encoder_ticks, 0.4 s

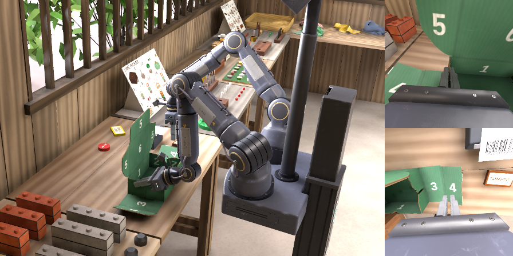R joints 2 48 10 88 -27 54 16, 508 -144 111, -8 10 -99, 14 -98 -11, 7. L joints -27 74 -30 130 18 -75 15, 487 194 62, 89 14 -43, 16 -99 0, 2. Torso joints 524. Base. Camera -310 1539 1030, 36 -83 -42, -90 -42 6
2067,2592,2161,3055,1745,2657,2229,7,1740,2885,1710,3522,2258,1195,2217,2,524,0,0,2048

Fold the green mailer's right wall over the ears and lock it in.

2204,2630,2183,3027,1737,2584,2103,8,1741,2896,1713,3518,2267,1179,2220,0,523,0,0,2048
